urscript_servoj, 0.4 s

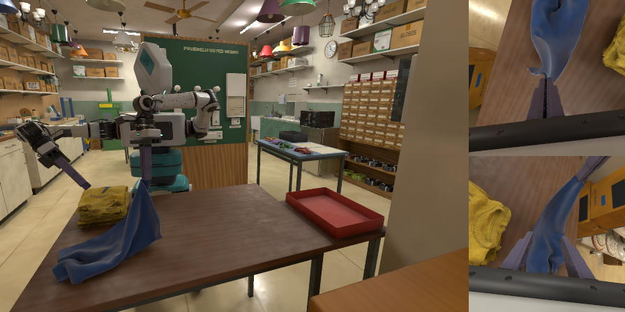R joints 96 65 -89 100 -59 58 -84, 522 -185 1011, 27 67 -69, 84 18 51, 57. L joints 122 10 -112 73 115 -79 8, 553 32 1036, 21 -1 -98, -74 -65 -15, 3. Torso joints 318. Base. Camera 1381 194 1306, -95 18 -24, 19 98 0
servoj([1.6817, 1.1390, -1.5611, 1.7526, -1.0272, 1.0039, -1.4665]) # right
rq_move(141) # right
servoj([2.1231, 0.1685, -1.9489, 1.2691, 2.0025, -1.3745, 0.1371]) # left
rq_move(250) # left
set_torso([0.318])
set_base([0.000, 0.000, 0.0000])

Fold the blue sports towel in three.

servoj([1.6960, 1.1847, -1.5553, 1.8263, -0.9827, 1.0056, -1.3534]) # right
rq_move(133) # right
servoj([2.2413, 0.2741, -1.9205, 1.4046, 2.0106, -1.4083, -0.0246]) # left
rq_move(248) # left
set_base([0.000, 0.000, 0.0003])
